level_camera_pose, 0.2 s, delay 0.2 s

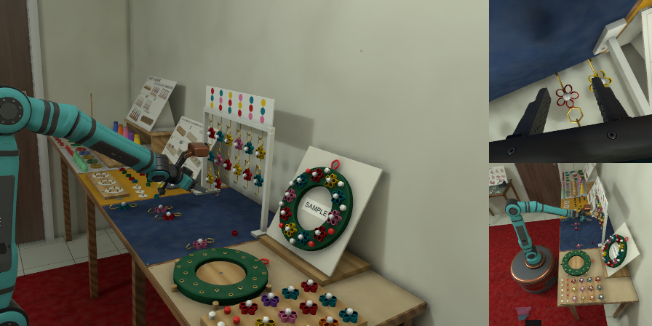R -152 519 1509, 60 48 64, -63 -21 75, 56. Base. Camera 601, 2 26 96, 100 -6 0
R462630627560548564437479575056 B500500500

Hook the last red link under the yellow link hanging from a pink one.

R443632621535565568438461569056
